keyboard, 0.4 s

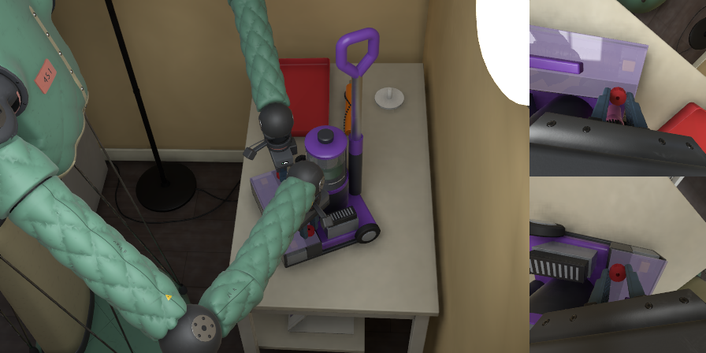R -20 1564 1059, 0 100 0, -71 0 -71, 27. L -86 1564 1248, 0 100 0, -26 0 97, 26. Base. Camera 1652, -7 78 62, 100 8 0

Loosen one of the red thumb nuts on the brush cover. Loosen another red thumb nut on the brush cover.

R> q47 x27 L> w1 q47 x26
